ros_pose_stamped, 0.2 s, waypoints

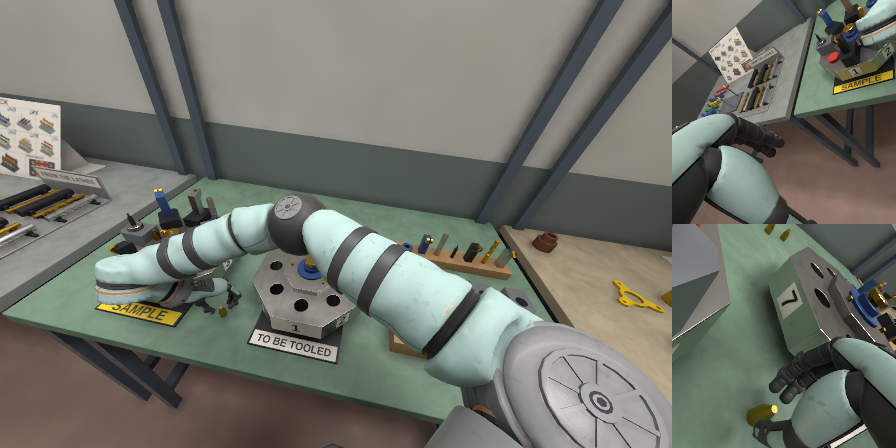R 509 -36 883, 0 0 -100, -5 -100 0, 25, tips 13 21 104, 20 58 105, 6 58 105. L 270 330 1201, 0 0 -100, -100 0 0, 81, tips 13 10 103, 18 -89 104, 3 -90 105. Base. Head -36 31. Camera 140 -50 1369, 62 -50 -61, -58 -81 8
right_pose: {position: {x: 0.5091, y: -0.0362, z: 0.8835}, orientation: {x: 1.000, y: -0.027, z: -0.002, w: 0.002}}
right_gripper: {position: 0.0248}
right_thumb: {thumb_x: 0.0129, thumb_y: 0.0207, thumb_z: 0.1042}
right_index: {index_x: 0.0200, index_y: 0.0581, index_z: 0.1052}
right_middle: {middle_x: 0.0055, middle_y: 0.0582, middle_z: 0.1049}
left_pose: {position: {x: 0.2700, y: 0.3302, z: 1.2011}, orientation: {x: 0.707, y: -0.707, z: -0.001, w: 0.001}}
left_gripper: {position: 0.0806}
left_thumb: {thumb_x: 0.0127, thumb_y: 0.0103, thumb_z: 0.1033}
left_index: {index_x: 0.0178, index_y: -0.0890, index_z: 0.1043}
left_middle: {middle_x: 0.0034, middle_y: -0.0895, middle_z: 0.1053}
base: {forward: 0.0000, left: 0.0000, turn_left: 0.000}
head: {pan: -0.623, tilt: 0.543}

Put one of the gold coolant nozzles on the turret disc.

right_pose: {position: {x: 0.5091, y: -0.0362, z: 0.8655}, orientation: {x: 0.999, y: -0.033, z: -0.001, w: 0.003}}
right_gripper: {position: 0.0253}
right_thumb: {thumb_x: 0.0130, thumb_y: 0.0200, thumb_z: 0.1044}
right_index: {index_x: 0.0200, index_y: 0.0574, index_z: 0.1048}
right_middle: {middle_x: 0.0055, middle_y: 0.0575, middle_z: 0.1047}
left_pose: {position: {x: 0.2697, y: 0.3298, z: 1.2013}, orientation: {x: 0.707, y: -0.707, z: 0.000, w: 0.000}}
base: {forward: -0.0001, left: -0.0001, turn_left: -0.001}
head: {pan: -0.619, tilt: 0.544}
